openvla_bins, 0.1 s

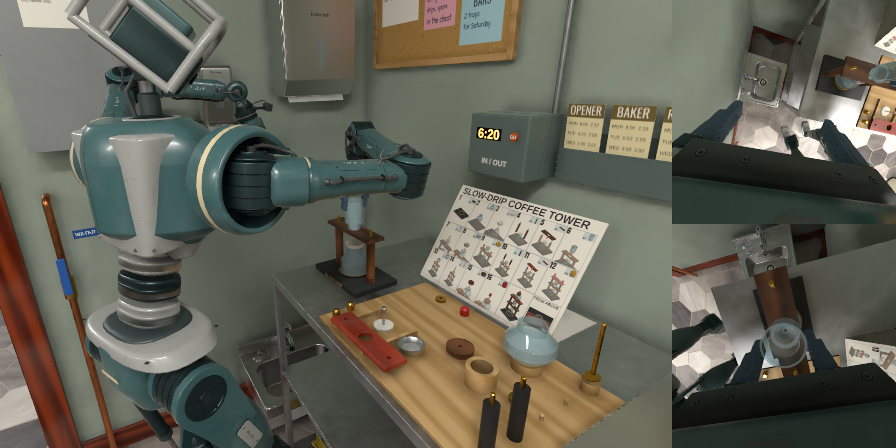R 52 -57 1156, -7 86 50, 87 -19 45, 55. L -231 -217 1284, 32 86 39, 50 20 -84, 110. Base. Camera 566, -2 -94 -33

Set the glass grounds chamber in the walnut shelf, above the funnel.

128 130 129 128 128 128 102 128 128 128 128 128 128 255 128 128 128
